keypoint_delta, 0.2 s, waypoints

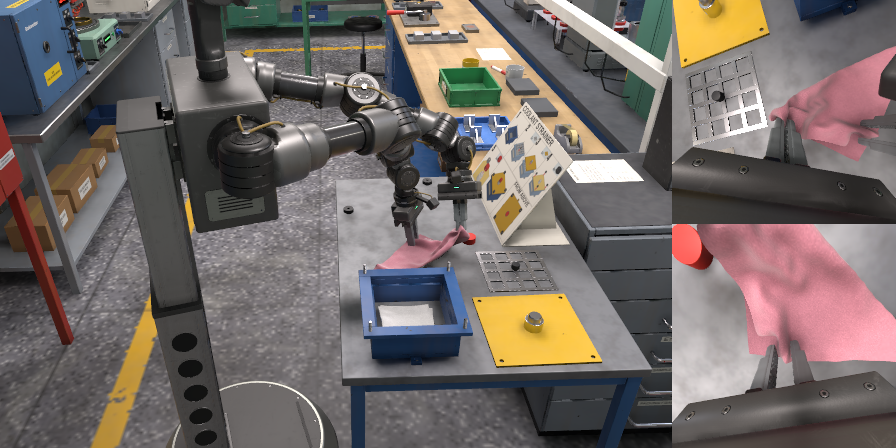R 196 947 1392, 17 98 -4, -44 4 -90, 19. L 320 884 1356, 3 86 -51, -87 27 41, 3. Base. Camera 1814, -1 54 84, 100 3 0

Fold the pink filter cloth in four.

R500500500499500495503500503 L500500500505498499497500502 B500500500
